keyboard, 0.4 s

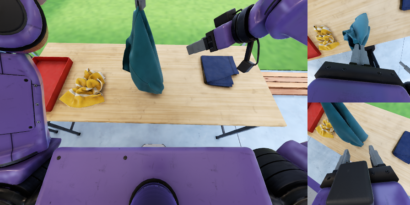R 147 256 332, -41 75 52, 81 3 59, 60. L -45 202 465, 1 100 6, 89 2 -46, 4. Base. Head 0 64. Camera 734, 0 90 44, 100 0 0

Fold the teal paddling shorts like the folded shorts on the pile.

R> d20 f34 w28 i4 q8 j3 L> a16 f1 w9 k1 e12 j1 z2
